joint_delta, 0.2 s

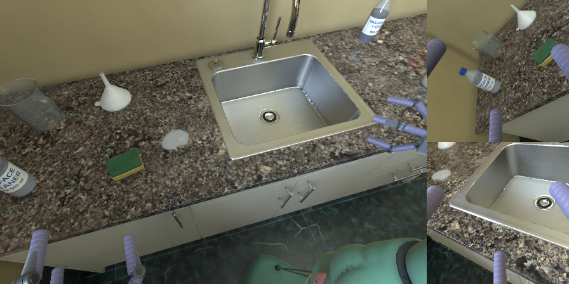R joints 107 -24 55 131 87 81 -21, 204 -406 1114, 94 -21 -26, -12 -94 33, 102. L joints 12 -6 37 118 118 50 -9, 528 104 1225, 76 -63 -17, -64 -68 -35, 102. Torso joints 335. Camera 355 55 1524, 29 -46 -84, -87 -50 -3

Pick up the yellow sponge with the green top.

R384476493532577433513500 L500500500499500500500500
